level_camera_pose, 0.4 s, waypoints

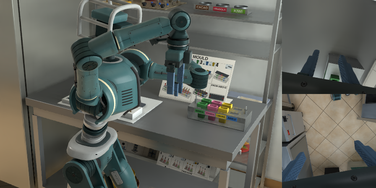R 120 438 1213, 0 100 0, 33 0 94, 110. L 219 784 2039, 0 100 -1, 49 0 87, 44. Base. Camera 930, 1 36 93, 100 -2 0
R530610553500600500533500594110 L555696760500600499549500587044 B500500500

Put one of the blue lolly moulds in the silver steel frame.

L519696772
